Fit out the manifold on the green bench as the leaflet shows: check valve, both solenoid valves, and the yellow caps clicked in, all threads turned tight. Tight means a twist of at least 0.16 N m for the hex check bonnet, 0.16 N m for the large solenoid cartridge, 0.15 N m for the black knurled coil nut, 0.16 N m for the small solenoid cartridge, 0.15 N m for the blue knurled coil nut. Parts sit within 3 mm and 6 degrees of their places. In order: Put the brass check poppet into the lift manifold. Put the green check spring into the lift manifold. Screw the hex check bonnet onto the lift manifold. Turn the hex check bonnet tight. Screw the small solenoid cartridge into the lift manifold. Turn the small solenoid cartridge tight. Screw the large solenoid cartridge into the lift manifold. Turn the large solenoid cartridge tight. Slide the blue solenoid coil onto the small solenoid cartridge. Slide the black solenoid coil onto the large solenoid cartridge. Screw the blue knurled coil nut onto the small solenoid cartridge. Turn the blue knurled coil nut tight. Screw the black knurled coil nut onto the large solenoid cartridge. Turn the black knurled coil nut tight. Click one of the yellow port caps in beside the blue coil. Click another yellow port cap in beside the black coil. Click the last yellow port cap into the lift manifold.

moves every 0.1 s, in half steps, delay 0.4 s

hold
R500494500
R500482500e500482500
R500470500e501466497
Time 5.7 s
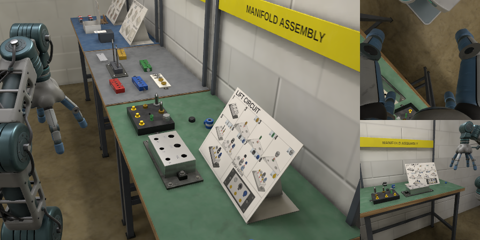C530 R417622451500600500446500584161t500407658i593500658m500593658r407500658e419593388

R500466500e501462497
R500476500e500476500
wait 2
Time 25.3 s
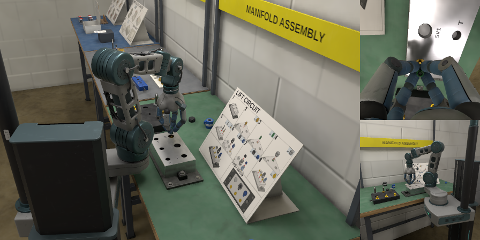C530 R498673543501600500404501529011t500486657i515500657m500516658r485500657e458587486

R500508500
hold
hold
Rt500502499i497501499m500496498r504501499
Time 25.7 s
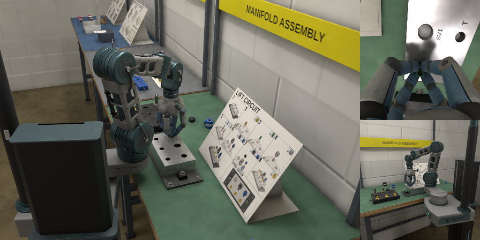C530 R498677543501600500404500529011t500485658i515500657m500515657r485500657e459587488

Rt500501500i499500500m500499500r501500500
R500498500t500499500i501500500m500501500r499500500
Rt500497500i503500500m500503500r496500500
Rt500495499i505500499m500505499r495500499
Rt500490499i509500499m500509499r491500499
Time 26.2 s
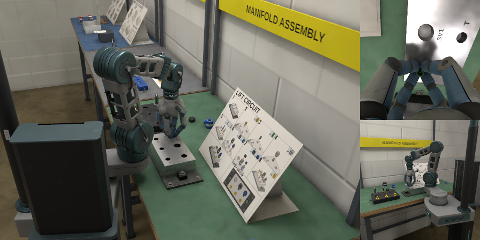C530 R498678543501600500404501529011t500485658i515500658m500515657r485500658e459587488

Rt500493500i507500500m500507500r494500500
Rm500504500
hold
hold
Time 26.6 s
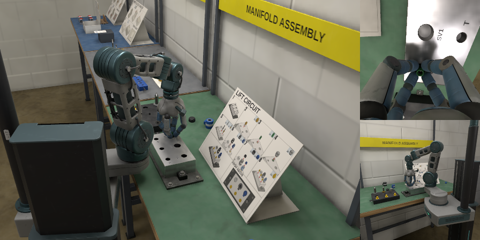C530 R498678543501600500404501529017t500483658i518500658m500518658r482500658e459587488

R500480500t500494500i506500500m500506500r494500500
R500460504
R496456523501502502500
R492468548499504503500
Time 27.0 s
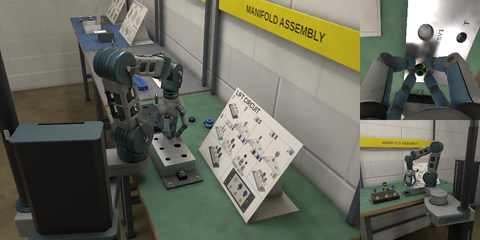C530 R498678543501600500404501529030t500475658i524500657m500525657r476500658e459587488

R488484582498506501500i501500500
R485498606500508500500r499500500
R483508619500510500500
R482512621500512500500
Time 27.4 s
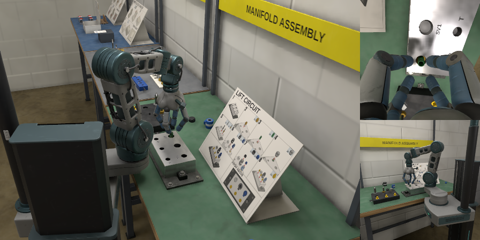C530 R498671546500600501405500530041t500470658i530500657m500530657r471500658e458587487

R482514617502510499500
R483518607502508499500
R489520579502506499500
R494522551502504499500
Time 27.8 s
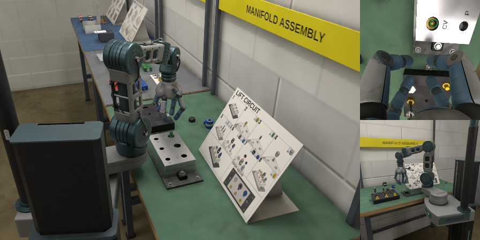C530 R495670568499600499407500536042t500470658i530500658m500530657r470500658e463586503

R496514523
hold
R500500500
hold
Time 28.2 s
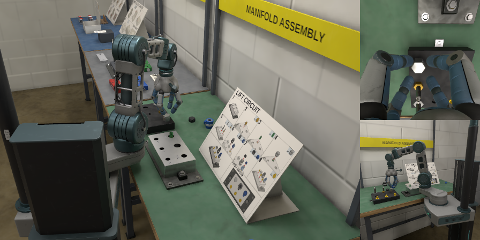C530 R492674587500600499409500541042t500470658i530500658m500530657r469500658e466587523

hold
R502512499
R502526499
R500536500
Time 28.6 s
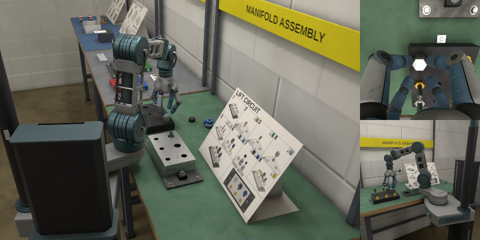C530 R492675589500600500409500542042t500470658i530500658m500530657r469500658e466587526

R500538500t500505500i495500500m500495500r505500500
R500530500
R500522500t500505500i495500500r505500500
Rt500505500i495500500m500495500r505500500
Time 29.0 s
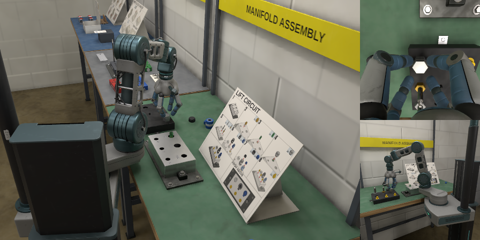C530 R492679589500600500409500542042t500470658i530500658m500530657r469500658e466588527

Rt500505500i495500500m500495500r505500500
Rt500506500i495500500m500495500r505500500
R500500500t500504498i495500498m500495498r505500498
Rt500509495i486500493m500486493r514500493
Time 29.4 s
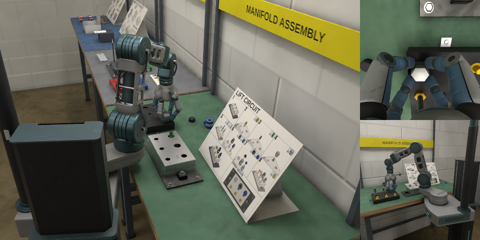C530 R492685589500600500409500542032t500475658i525500658m500526657r474500658e467588529

Rt500515491i477500487m500478487r523500487
Rt500516492i476500487m500476487r524500487
R499488498
R499470498500498500500m500477488
R502456483500488500500
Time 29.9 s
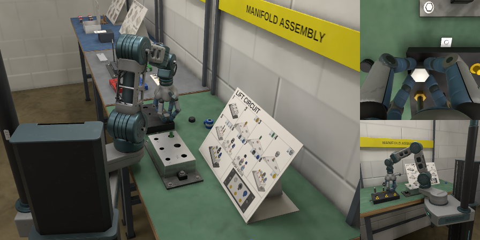C530 R492685589500600500409500542027t500478657i523500658m500523657r477500658e467588529

R507452459500472500500
R511456428500450500500
R513462404500428500500e499492402
R515468389498412501500
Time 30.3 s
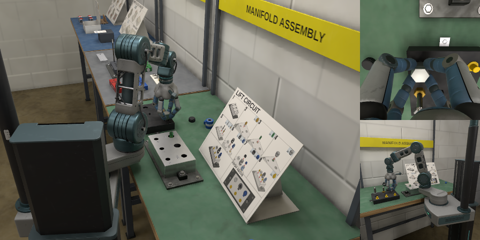C530 R492681589500600500409500540026t500478657i522500657m500523657r478500657e467588528

R516470384498406501500
R516476388498410501500
R515482394498420501500
R512490409498438501500
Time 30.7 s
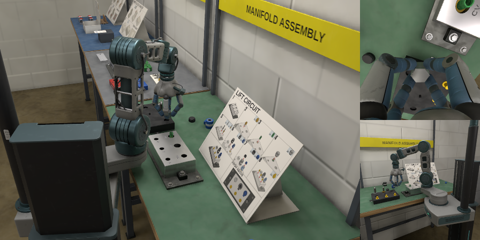C530 R494673573500600501400500500026t500478657i522500657m500523657r478500657e466586513

R508500436500458500500
R505504463500478500500
R503502485498492501500
hold
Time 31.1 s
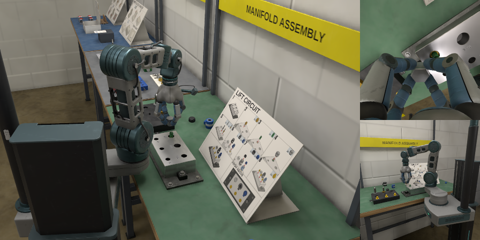C530 R497668550500600500418500442026t500478657i522500657m500523657r478500657e463586491

hold
R505508509488500507500
R508514514478500514500
R510516518473500517500
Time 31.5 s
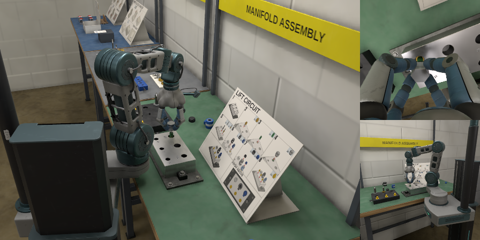C530 R498669543500600500428500431026t500478657i522500657m500523657r478500657e460587483

R506510511475500516500
R501506502482500510500
R498502496
R494500494
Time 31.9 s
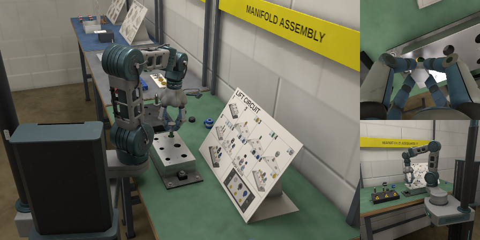C530 R499671544493599490428488432026t500478657i522500657m500523657r478500657e464586491

R492500490504500498500
R496504493512500493500
R496504493522500486500
R496504493527500483500
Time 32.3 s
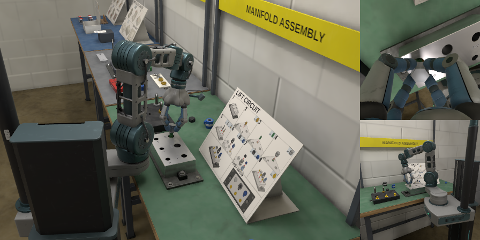C530 R499672544487597480429477433026t500478657i522500657m500523657r478500657e469586501

R496506497525500484500
R500510500518500490500
R500514500
R500520500
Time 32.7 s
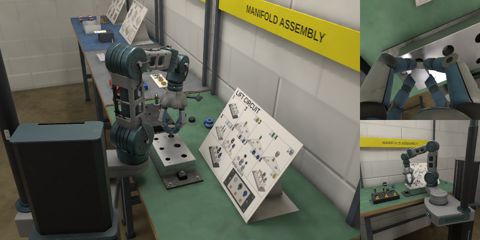C530 R498673543494599490428489432026t500478657i522500657m500523657r478500657e466586494

R500524500
R500524500498500501500
hold
hold
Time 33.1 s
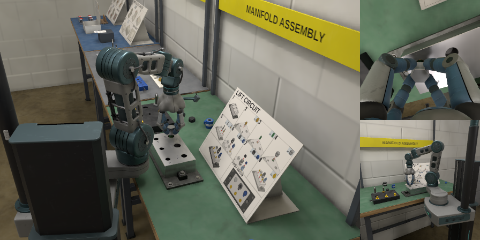C530 R498674543500600501428501431025t500478657i522500657m500523657r478500657e461586485

R500502500
R500484500
R501474502
R498468501
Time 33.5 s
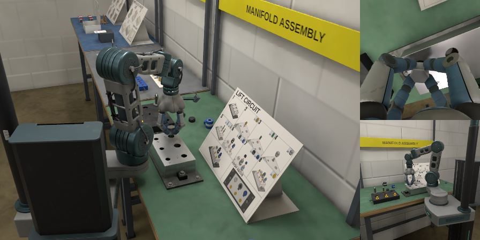C530 R498674543501600500427501431025t500478657i522500656m500522656r477500657e462586485

R500480500
R500492500
hold
hold
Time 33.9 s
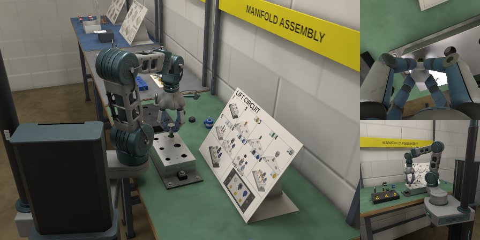C530 R498670543500600500428500431026t500478657i522500657m500523657r478500657e461587485

R503506505488500507500
R506514511478500514500
R509516516473500517500
R506512511475500516500
R501506502483500511500
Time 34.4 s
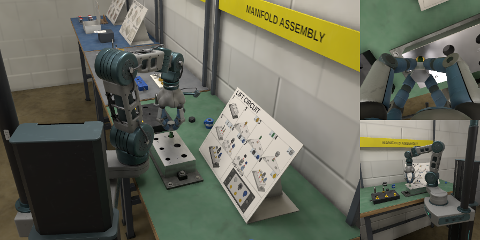C530 R498669543500600500428500431026t500478657i522500657m500523657r478500657e460587484

R498502496493500504500
R495500491
R492500490503500496500
R493504492511500492500
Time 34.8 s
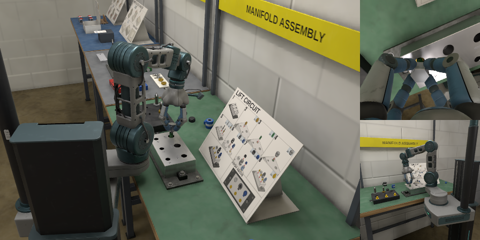C530 R499671545489598483429480433026t500478657i522500657m500523657r478500657e468586499

R496506493522500486500
R497506495527500483500
R498506496526500486500
R499510498518500490500
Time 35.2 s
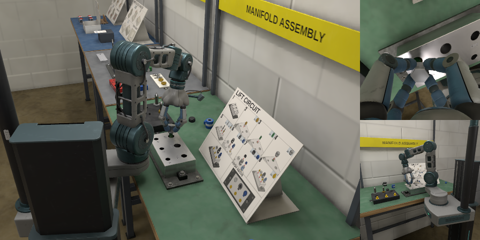C530 R498672543488597480429477433026t500478657i522500657m500523657r478500657e468586499

R500512500i476500487
R501514502
R500512500
R499508498
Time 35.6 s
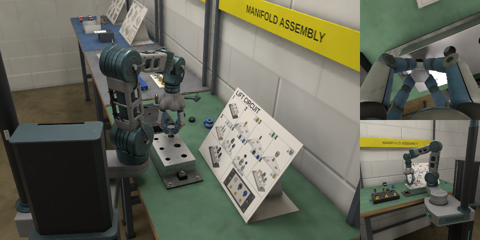C530 R498673543498600497428497431026t500478657i522500657m500523657r478500657e462586487

hold
hold
R500502500498548501500
R499502498498596501500
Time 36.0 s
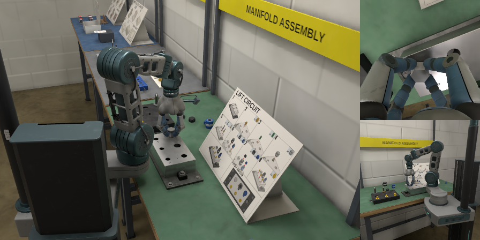C530 R498676543500600500427500431026t500478657i522500657m500523657r478500657e462586486

R499502498500620500500
R499502498500622500500e491502505
R499502498498622501500
R499502498498620501500t500514493m501477488r522501489
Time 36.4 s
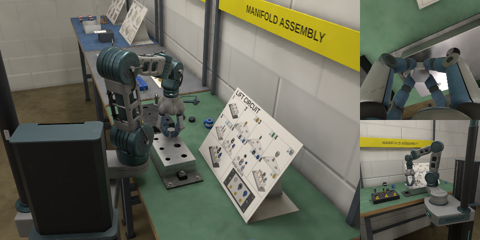C530 R498676543500600500420500440026t500478657i522500657m500523657r478500657e461586486

R497502499498620501500
R497500499498620501500
R497500499498620501500
R497500499498620501500
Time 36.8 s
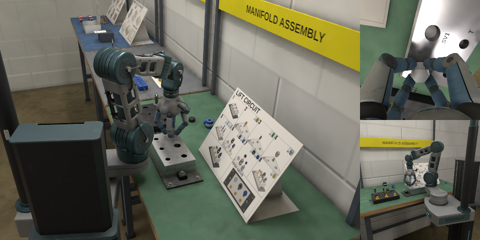C530 R498676543500600501403500523026t500478657i522500657m500523657r478500657e459587487

R497500499500620500500
R497500499500620500500
R497500499501620502500
R497500499499620503500
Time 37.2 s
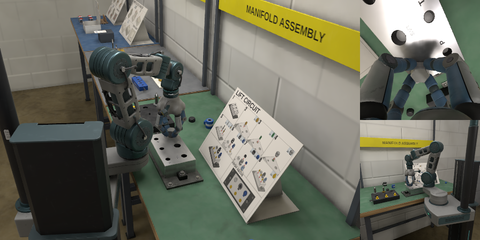C530 R498676543500600500455500589026t500478657i522500657m500523657r478500657e454588490

R497500499499620503500e479502525
R497500499500620500500i475501486m501477487r522501488
R497500499500620500500i475501486m501477487r522501488
R498500501500620500500i475501486m501476487r522501488
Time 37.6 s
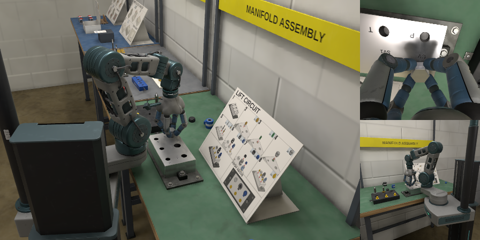C530 R498676543501600500539499592026t500478657i522500657m500523657r478500657e449589494

R498500501501620502500i475501486m501477487r522501488
R498500501500620500500i475501486m501477487r522501488
R498500501500620500500i475501486m501477488r522501489
R498500501500620500500i475501486m501477488r521501489e481498528
